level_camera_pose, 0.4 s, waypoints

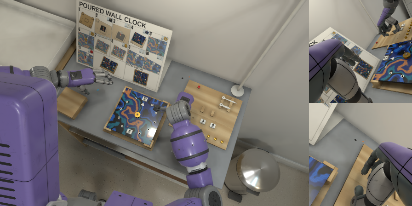R 113 982 386, -1 100 -2, 41 2 91, 15, tips 17 26 107, 17 68 108, 6 44 74, -10 40 66. L -221 894 441, 36 93 12, -88 38 -29, 96, tips 15 9 124, 21 -102 125, 4 -102 125, -12 -103 122. Base. Camera 1033, 0 92 38, 100 0 0
R528745347499600498541502591015t500500500i500500500m500500500r500500500 L445723360536593512412538471096t500500500i500500500m500500500r500500500 B500500500

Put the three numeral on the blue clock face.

R552748336499600498542502591015t500499501
